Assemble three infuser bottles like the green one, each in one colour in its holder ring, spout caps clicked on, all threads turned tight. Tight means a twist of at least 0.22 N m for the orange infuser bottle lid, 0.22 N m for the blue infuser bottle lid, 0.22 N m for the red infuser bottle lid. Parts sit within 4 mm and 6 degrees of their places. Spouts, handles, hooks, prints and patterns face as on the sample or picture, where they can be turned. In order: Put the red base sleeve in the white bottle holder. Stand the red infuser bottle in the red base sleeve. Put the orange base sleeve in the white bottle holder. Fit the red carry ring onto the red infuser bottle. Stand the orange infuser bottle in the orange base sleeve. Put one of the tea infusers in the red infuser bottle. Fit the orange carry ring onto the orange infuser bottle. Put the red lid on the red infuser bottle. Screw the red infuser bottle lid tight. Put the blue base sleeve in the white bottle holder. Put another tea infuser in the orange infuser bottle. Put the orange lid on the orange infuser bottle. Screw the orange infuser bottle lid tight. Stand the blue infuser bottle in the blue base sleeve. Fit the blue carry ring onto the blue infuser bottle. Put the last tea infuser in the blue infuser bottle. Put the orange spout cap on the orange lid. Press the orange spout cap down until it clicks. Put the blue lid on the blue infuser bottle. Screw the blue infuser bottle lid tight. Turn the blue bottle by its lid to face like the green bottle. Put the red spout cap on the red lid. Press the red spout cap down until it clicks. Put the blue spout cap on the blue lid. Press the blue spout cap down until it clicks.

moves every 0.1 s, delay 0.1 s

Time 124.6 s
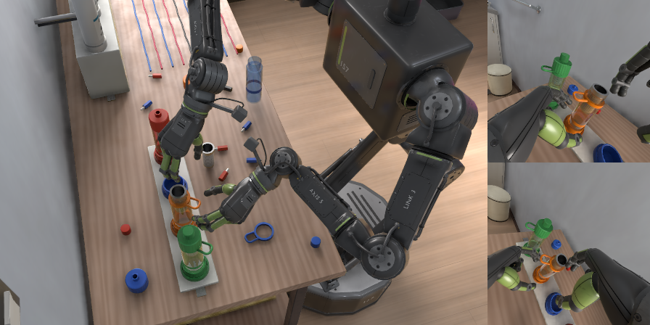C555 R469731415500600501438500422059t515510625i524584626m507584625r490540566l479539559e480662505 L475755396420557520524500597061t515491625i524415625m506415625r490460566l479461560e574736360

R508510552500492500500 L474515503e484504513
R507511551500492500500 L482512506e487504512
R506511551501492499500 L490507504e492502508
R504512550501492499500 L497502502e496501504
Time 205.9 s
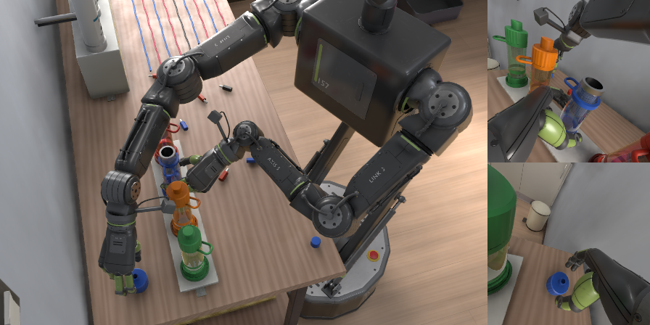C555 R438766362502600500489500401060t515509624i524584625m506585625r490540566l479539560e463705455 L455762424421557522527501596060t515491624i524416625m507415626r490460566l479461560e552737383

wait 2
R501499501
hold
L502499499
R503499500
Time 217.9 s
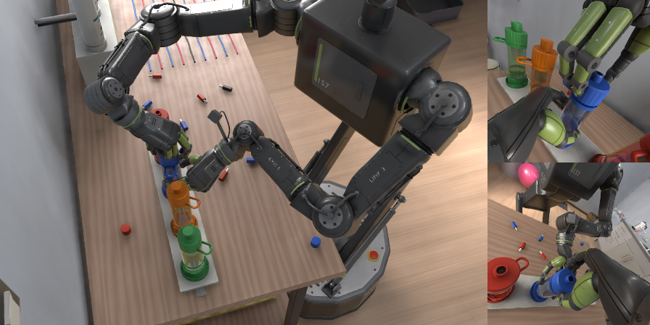C555 R455734425501600499600499491047t515515625i524578626m506577625r490540566l478539560e449697493 L455761424421557522527501596041t514483624i524427625m506426626r490457556l478458551e552737383

R502500500500507500500t500499500i500499500m501495500
R501501500500513501500t500505499i499498499m500498499
R501500500500530501500t502520497i499494499m499495498r500501498l500501498
R502500501500546500500t503530493i499487497m499490496r500500497l501500497e502498543
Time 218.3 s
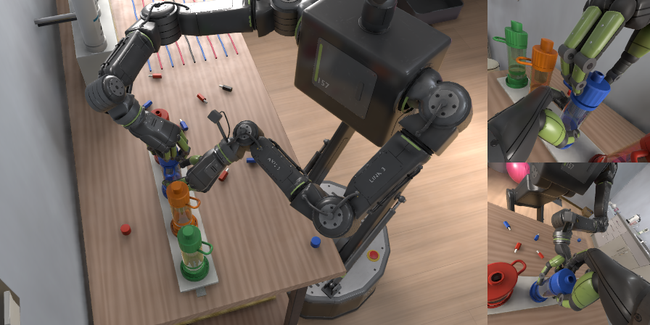C555 R455735425501600499598499479045t515514625i524575625m507574625r490540566l478539560e449697496 L455761423421557522527501596041t514483624i524427625m506426626r490457556l478458551e552737383

R502500501500552500500t504532492i499484497m500487496l501501497
R502499501500553500500t503532491i498482496m500485495r500500497l501501497
R502499500499550499500r500500497
R502500499499547500500t504531491l500500498
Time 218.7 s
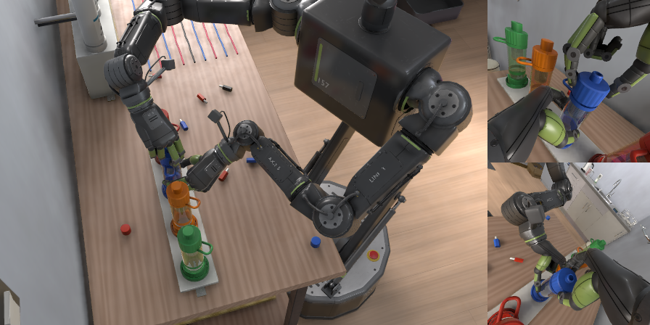C555 R455735426500600501558501419041t514518624i524575625m506574625r490540563l479540556e451696515 L456761424421557522527501596041t513483624i524427625m506426626r490457556l478458551e552737383

R502500499500545500500r500500497l500500498
R503499500500544500500
R503500500500544500500r500501497l500501498
R502500499500544500500 L501499500t504476495m500512496
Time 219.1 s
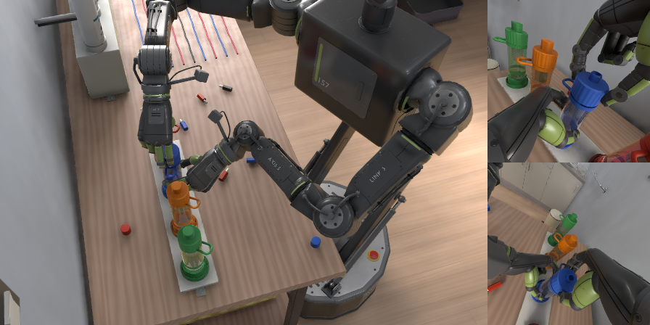C555 R455735426500600501492501400041t514518624i524574625m506574625r490540559l479540554e453694523 L456761424421557522527501596041t513483624i524427625m506426626r490457556l478458551e552737382

R501500499500545500500
R501500499500548500500m499485496r500501499l500501498
R502500500500552500500
R502500500501550500500e492501453
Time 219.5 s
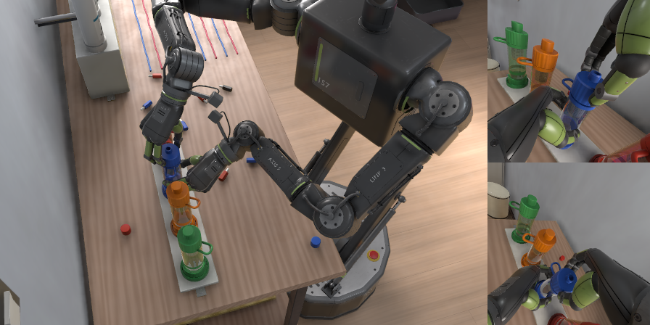C555 R455735425501600500431500428041t514518624i524574625m506574625r490541557l478541552e451695516 L456761423421557522527501596041t514483624i524427625m506426626r490457556l478458551e552737382

R502500499501544500500t505531491r499501499
R502500500501529501500e498496468
R502500501502512500500
hold
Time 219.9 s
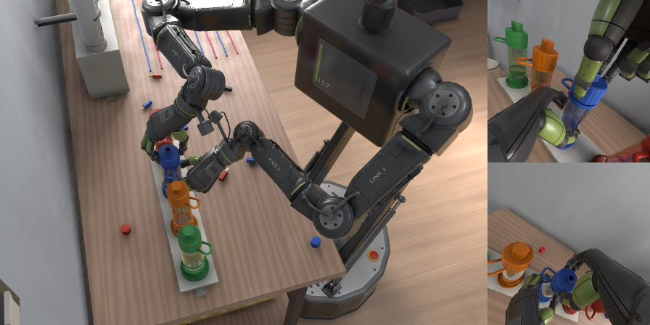C555 R455735425500600499402499482041t515518624i524575625m505573625r490542556l478542551e449695499 L456761423421557522527500596041t515483624i524427625m506426625r490457556l478458551e552737382

hold
R502499499501497500500t503529493i499484497m500487497r500501500
R502498499500495500500t501513498i499493499m500494499
R502497500500494500500t500499500i500501500m500501500r500499500
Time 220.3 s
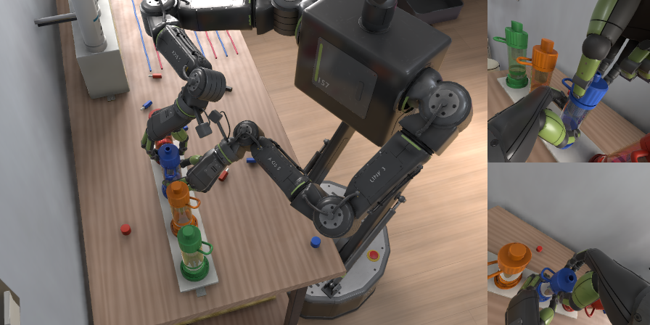C555 R455735426500600500402500483041t515518624i524575625m505573625r490542556l478542551e449694498 L456761423421557522527501596041t515483624i524427625m506426625r490457556l478458551e552737383

R502497500500491499500t500497500i500503500m500502500r500499500
R501497500500475499500t500496500i500504500m500504500
R501498500500457500500t500494500i500506500m500507500r500499502l500499501 Lt501477495
R501498501500450500500t500497500i500504500m501506500r500499506l501498505
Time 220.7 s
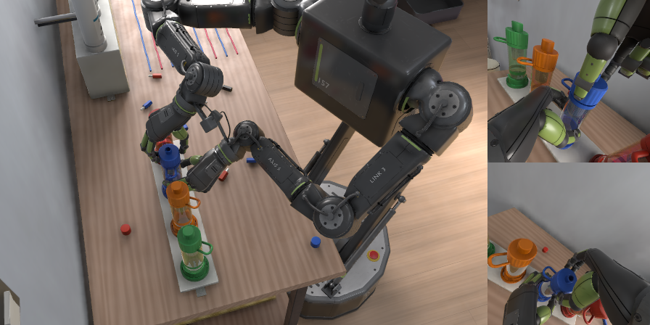C555 R455735425501600500407501462047t515515624i524578625m505576625r490542556l478542551e449694505 L456761423421557522527500596041t515483624i524427625m506426625r490457556l478458551e552737383

R501498501500449500500t500499500i500501500m501503500r500499506l500498504e509495541
R501498500499452500500t500501500l501499506
R501498500499456500500t500501500r500500502e506495520
R501499500499458500500r500500502l501499504
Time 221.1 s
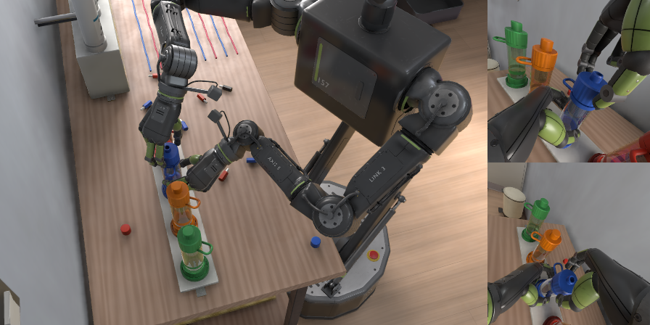C555 R455735426500600501458501409054t515512624i524581625m506581625r490541562l478540555e452692521 L455761424421557522527501596041t514483624i524427625m506426625r490457556l478458551e552737383

R500498499499458500500r500500502l500500502
R500499500500457500500r500500502
R501498500500455500500r500500502l500500501
R502499500500453500500
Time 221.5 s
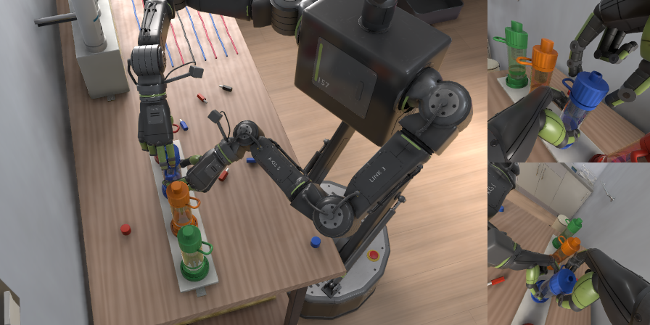C555 R455734425500600501521501402054t515512624i524581625m506581625r490541565l479539559e452692522 L455761424421557522527501596041t514483624i524427625m506426625r490457556l478458551e552737383

R502499500500450500500
R502498500500448500500e493502458
R502498499500447500500
R502498500500448501500e497495451
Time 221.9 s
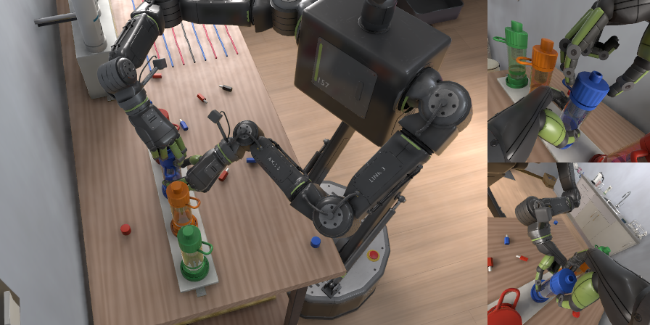C555 R455734425501600500582499443054t515512624i524581625m506581625r490540566l479539560e450695507 L455761424421557522527501596041t514483624i524427625m506426625r490457556l478458551e552737383

R502498500500463501500
R501498500500484500500
R501499501
hold
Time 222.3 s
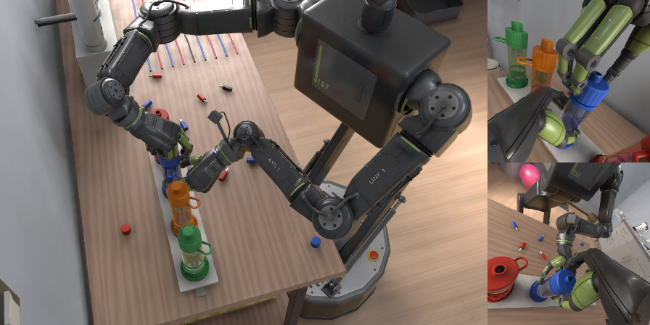C555 R455734425501600500600499493054t515512624i524581625m506581625r490540566l479539560e449694493 L456761423421557522527500596041t514483624i524427625m506426625r490457556l478458551e552738383

hold
hold
R502500500500501501500t500505500i500495500m500495500
R502501501
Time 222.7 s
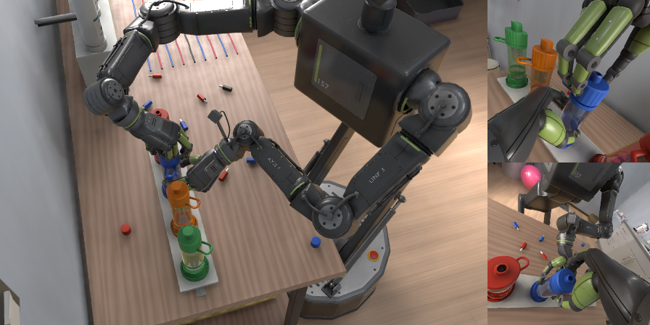C555 R455734425501600500600499493054t515512624i524581625m506581625r490540566l479539560e449694493 L455761424421557522527501596041t514483624i524427625m506426625r490457556l478458551e552738383

R502501501500502500500t500505500i500495500m500495500
R501500500500504500500t499500500i500495500m500495500
R501500500500507500500i500499500m500500501
R501501500500513500500t501512498i500495499m500496499r500500499l500500499
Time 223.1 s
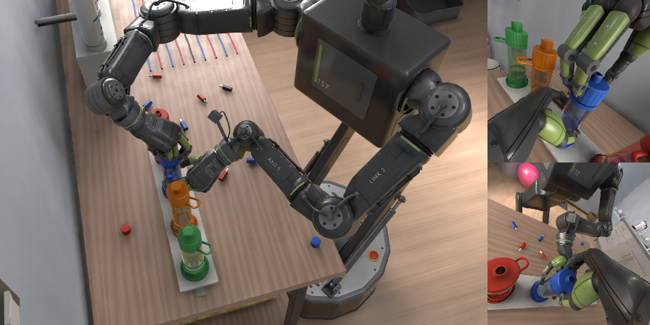C555 R455735425501600500599499489046t515515624i524576625m506576625r490540566l479539560e449694494 L455761424421557522527501596041t514483624i524427625m506426625r490457556l478458551e552738383

R502501500500529501500t503525495i499491498m500491497r500500497l501500497
R502500500500545501500t504533491i498485497m500486495e502497541
R501499501500553500500t504531492r500500497
R501499501499554500500t504531492i498483497m499485496r500500497l501500497
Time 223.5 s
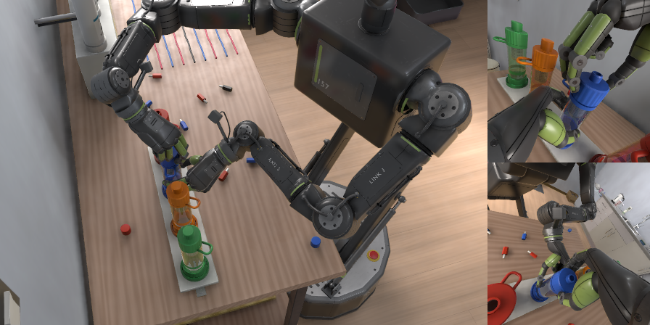C555 R455735425500600500586500450042t514518624i524575625m506575625r490540563l479539558e449694505 L456761423421557522527501596041t514483624i524427625m506426625r490457556l478458551e552737383

R502500500499550500500
R503499500500547500500i498483496r500500497
R502499499500544500500r500501497l500500498
R502500499499543500500
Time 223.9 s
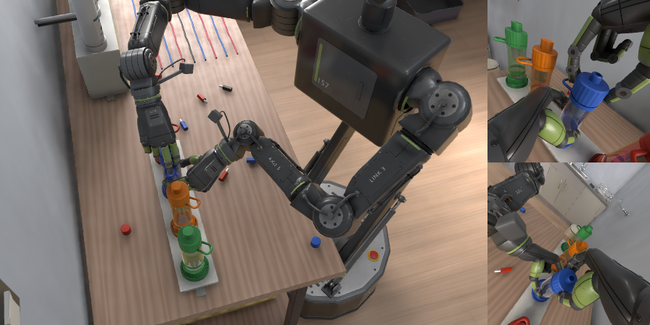C555 R455735426500600501527501404041t514518624i524575625m506574625r490540560l479539555e452692521 L456761424421557522528501596041t514483624i524427625m506426625r490457556l478458551e552737383

R502500500500542500500
R502500500500543499500t505532491r500501498l500501498
R502500500500545500500
R501500500501548500500
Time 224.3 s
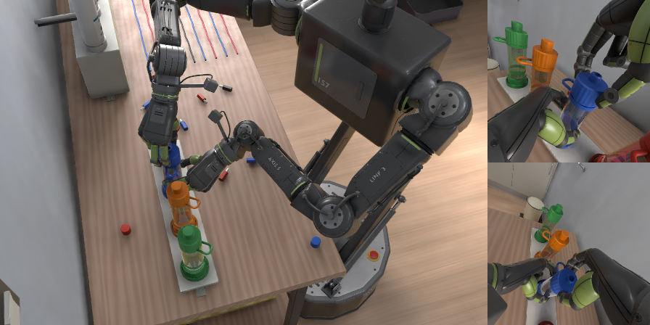C555 R455735426500600500463500407041t514518624i524574625m505574625r490541558l479539553e453691523 L456761424421557522527501596041t514483624i524427625m506426625r490457556l478458551e552737383

R501500499501552500500r499501499l500501499e490498458
R502500499500549500500
R502500500501540500500
R502500501501531500500
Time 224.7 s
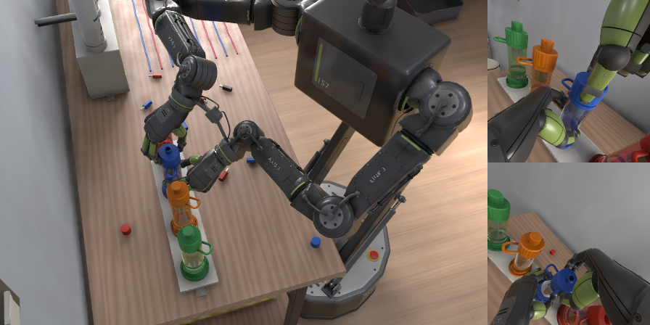C555 R455736425500600499411500455041t515518624i524575625m505574625r490542556l478541551e449691508 L456761423421557522527501596041t514483624i524427625m506426625r490457556l478458551e552737382

R502500501501524500500e499496474
R502500501502515499500
R502499500502506499500
Rt504528493i499485497m501488497r500501499l500501500
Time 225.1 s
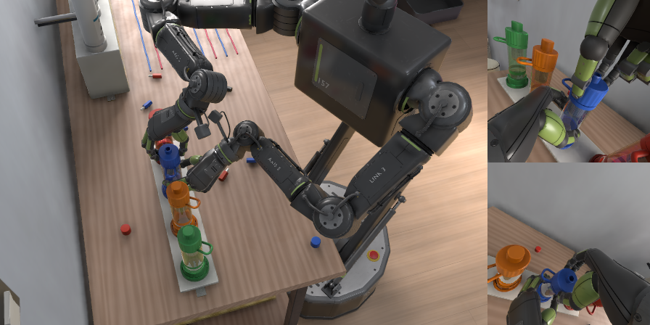C555 R455736426500600499401500490041t515518624i524575625m505574625r490542556l478541551e449690497 L456761423421557522527501596041t514483624i524427625m506426625r490457556l478458551e552737383

Rt504530492i498484497m500487496
Rm500487496
R502499500500499499500t502515498i499492499m500494499
R502498500500496499500t500499500i501500500m500500501r500499500l500499500
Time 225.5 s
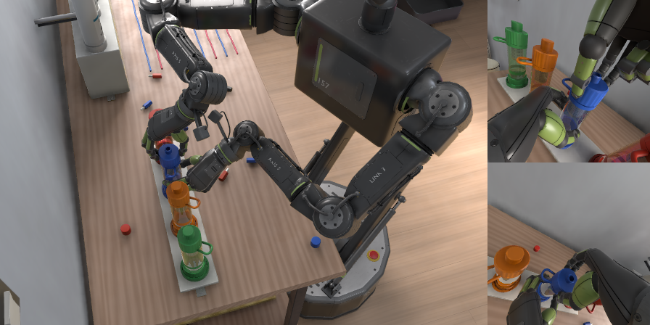C555 R455736426500600500400500491041t515518624i523575625m506574625r490543556l478542551e449690496 L456761423421557522527500596041t514483624i524427625m506426625r490457556l478458551e552737383

R502497500500495500500t500498500i500502500m500502500
R501496500500494500500t500496500i500504500m500504500
R501497500500483499500t500494500i500506500m500507500r500499502l501499502
R501498500500466499500t500496500i500506500m500506500r500499506l501499503
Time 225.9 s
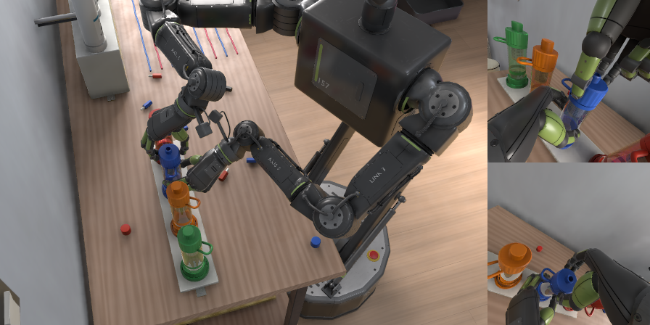C555 R455735425501600500402501480048t515514625i524578626m506577625r490542556l478541551e449690498 L456761423421557522527500596041t514483624i524427625m506426625r490457556l478458551e552737383

R501498501500455500500t500499500i500502500m500503500r500499506e505498547
R501498501499451500500r500499503l501499505
R502498500499452500500r500500502
R502498500499454500500t500501500r500500502l500499504
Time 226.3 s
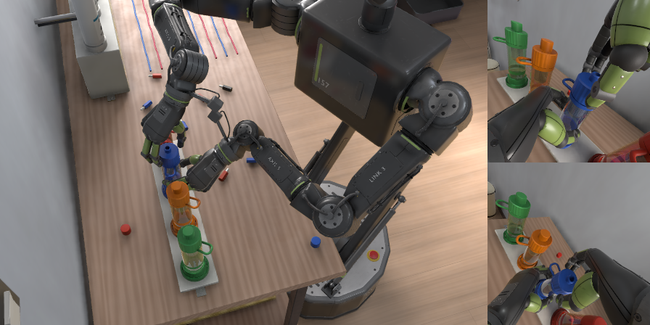C555 R455735426501600501435501424055t515512625i524581626m506582626r490541562l479539556e451689516 L455761424421557522527501596041t514483624i524427625m506426625r490457556l478458551e552737383

R501498500499456500500r500500502l500500502
R500498500499457500500r500500502l500500502
R500498499500458500500r500500502
R501498499500458500500r500500502
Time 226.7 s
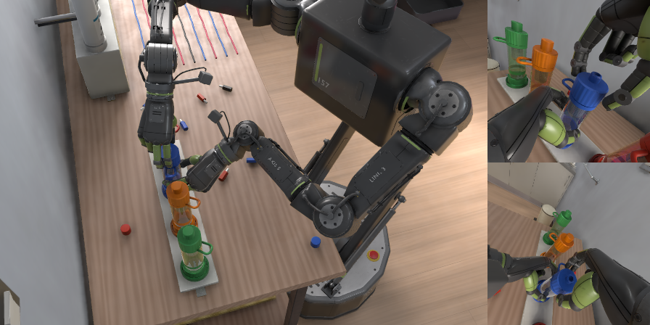C555 R455734426501600501496501400054t515512625i524581626m506581626r490541564l478539559e453690524 L455761424421557522527501596041t514483624i524427625m506426625r490457556l478458551e552737383

R502498500499458500500e495501484
R502498500499471500500
hold
R503499501500498501500
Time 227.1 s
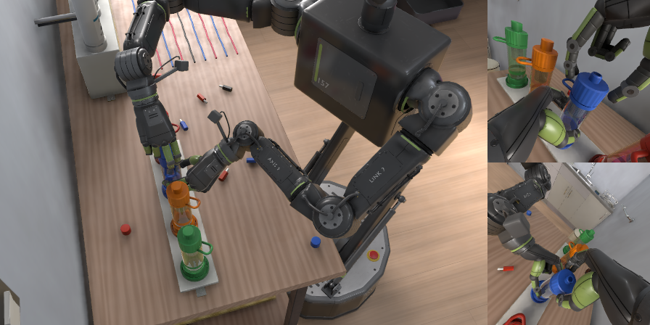C555 R455734425501600500544500410054t515512625i524581626m506581626r490541566l478539559e452691519 L455761423421557522527501596041t514483624i524427625m506426625r490457556l478458551e552737383

R502499501
R501499500500500500500t500503500i500496500m501496500
R501500499t500505500i500495500m501495500
R501501499i500495500m500495500
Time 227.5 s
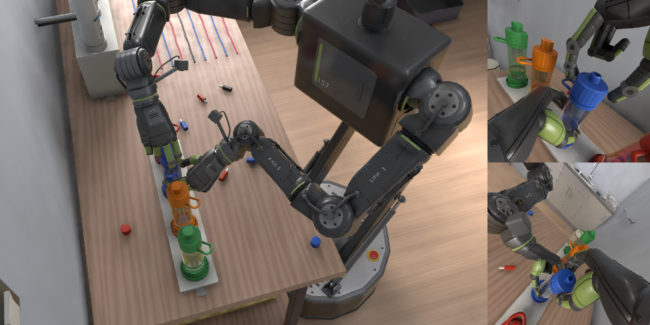C555 R456734426501600500545500411051t515513625i524579626m506580626r490541566l478539559e452691519 L456761424421557522527501596041t514483624i524427625m506426625r490457556l478458551e552737383

R501501500500501500500t500505500i500495500m500495500
R501501500500502500500t500499500i500494500m500495500
Rt500503499i500498499m500498499
R502501500500502501500t501516498i499494499m500494498r500500498l501500498
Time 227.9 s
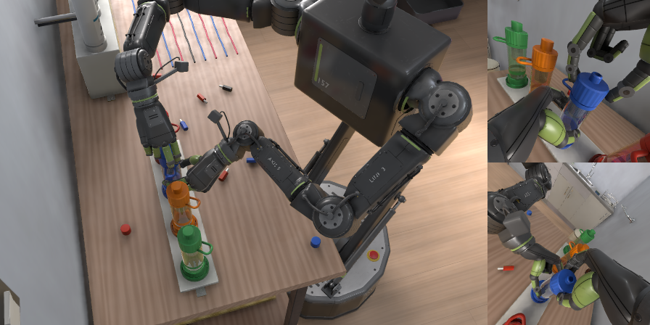C555 R455735425501600500543500410045t515514625i524574626m506575626r490541566l478539559e452691519 L455761424421557522527501596041t514483624i524427625m506426625r490457556l478458551e552737383

R502501500500505501500t503530494i499490498m499490497r500500497
R502501500500509500500t503534491i498486497m499487496l501500497
R501501500500517500500t504532492m499486496r500500497
R501501500500526500500t504532491i498484496m500484495r500500497l501500497
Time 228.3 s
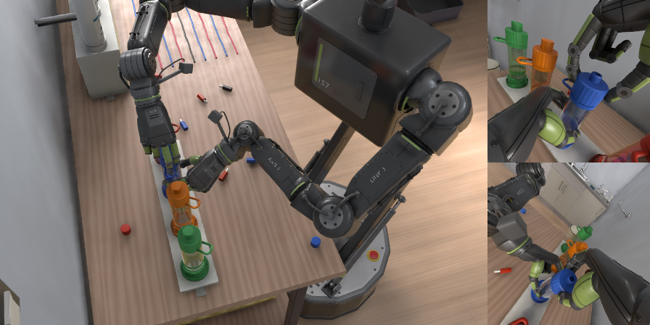C555 R455735425500600500534500406042t514518624i524574625m506575625r490540563l479539557e452691520 L456761423421557522527501596041t514483624i524427625m506426625r490457556l478458551e552737383

R502501500500531500500t505532491
R502501500500533500500r500500497l500501498
R502501500500533500500t508533491i498485497l500500498
R501501499500533500500
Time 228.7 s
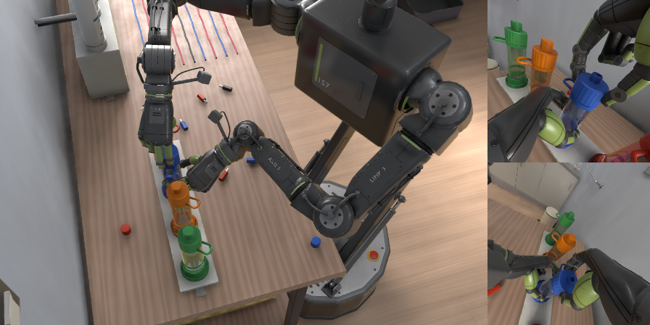C555 R455735425500600500488500401041t510518624i525573625m507575625r490540560l479540554e453690524 L455761424421557523528500596041t513483624i524427626m506426626r490457556l478458551e552737382

R501501499500526500500t510533491m499483495r500501498l500501498
R501501500500518500500t513533491m498483495r500501498 Lt505477496i499512497
R501499500500498500500 L501499500500500500500
Rt518533491r500501499l500501499 Lt507478496m499514496
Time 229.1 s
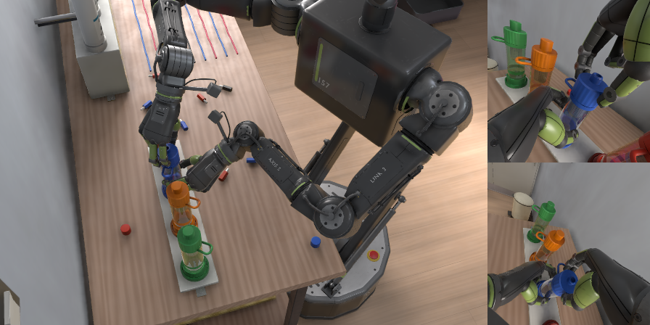C555 R456735425500600500460500408040t506518624i525571625m507575625r490541557l479540552e453690522 L455761424421557524529500596042t511482624i524426626m507425626r490457556l478458551e552737382

hold
hold
Rt516534490i497486497r499501499 Lt508478496i498513497
R502499500500501500500t517531491i497487497m499485495 Lt506482497i498511498m499512497
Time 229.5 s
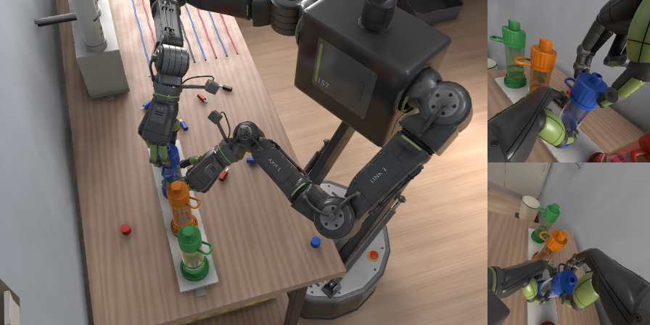C555 R455735425500600500466500406041t510517624i525572625m507575625r490542557l478541551e453690523 L455761424422557524530500596042t512482624i524426626m507424626r490457556l478458551e552737382

R501499500500498500500t517527493i497489497m499487496 Lt502493499i499504499m500505499
R501499501500495500500t516524494i497490498m499488497 L501500500t500501500i500499500m500499500
R500500501500493500500t514522495i497491498m499489497 L501501500t500503500i500497500m500497499
R500500501500492500500t505520496m499491498 Lt500505500i500494500m500495499
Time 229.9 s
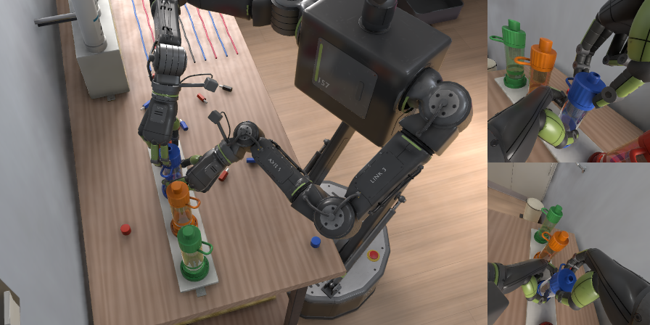C555 R455735426500600500473500404042t521517624i524575625m506573625r490542556l478541551e453690524 L455761424422557524529500596044t511484624i524426626m507424627r490457556l478458551e552737382

R501500501500491500500t498518497m500493499 L501500499t502509500i500490500m500490499r500501502l500500502
R502499501500490500500t495517497i499489498m500494499 L501500499t503508500m499493499r500502506l501502505
R502500501501480500500t495517497i500490498m500495499 Lt503504501r500501504l501503505
R502500501501467500500t496517497 Lr500501506l501502505
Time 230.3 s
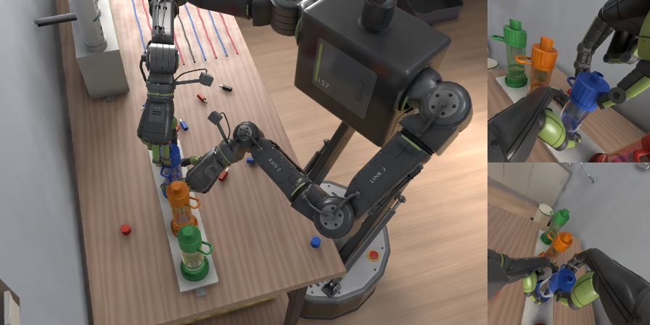C555 R455735426500600500489500401042t521516625i523575625m505573625r490542556l478541551e453690525 L455762424421557523528500596062t514492624i524416626m507415625r490459559l478459554e552737382

R501500500500461500500 Lt501499500m500501500r500501505l500500503
R501500500500460500500 Lr500501505l500500503
R501499500500460500500t498516497i499491499m501494498 L501499500t500499500r500500502
R502499500500460500500e493502472 Lr500500501
